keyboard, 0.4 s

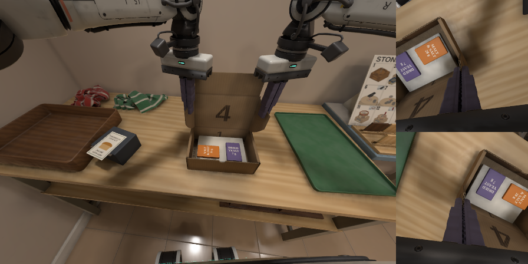R 214 266 342, 0 100 -2, -97 -1 -24, 2. L -30 267 363, 0 100 -2, -91 1 40, 2. Base. Head -3 46. Camera 459, 0 72 69, 100 0 0

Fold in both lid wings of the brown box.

R> a14 e21 x2 L> d14 s3 q21 j1 x2
